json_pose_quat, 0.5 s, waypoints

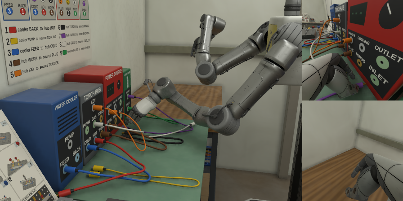R 505 -442 292, 37 21 -91, 43 -90 -3, 18, tips 15 27 134, 16 75 136, 7 47 80, -11 43 71. L 732 171 45, 58 -14 -80, -20 -98 3, 8, tips 16 -33 135, 17 -67 135, 7 -47 81, -11 -43 72. Base. Camera 330 1410 507, 22 -94 -27, -97 -23 0
{"right": {"position": [0.505, -0.442, 0.292], "rotation": [0.062, -0.952, -0.214, -0.207], "gripper": 0.018, "thumb": [0.015, 0.027, 0.134], "index": [0.016, 0.075, 0.136], "middle": [0.007, 0.047, 0.080], "ring": [-0.011, 0.043, 0.071]}, "left": {"position": [0.732, 0.171, 0.045], "rotation": [0.044, 0.944, -0.089, 0.313], "gripper": 0.008, "thumb": [0.016, -0.033, 0.135], "index": [0.017, -0.067, 0.135], "middle": [0.007, -0.047, 0.081], "ring": [-0.011, -0.043, 0.072]}, "base": [0.000, 0.000, 0.000]}

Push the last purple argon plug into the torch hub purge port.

{"right": {"position": [0.504, -0.442, 0.293], "index": [0.016, 0.076, 0.136]}, "left": {"position": [0.746, 0.168, 0.015], "rotation": [0.045, 0.944, -0.089, 0.316], "index": [0.016, -0.067, 0.135], "middle": [0.006, -0.047, 0.081], "ring": [-0.011, -0.044, 0.071]}}
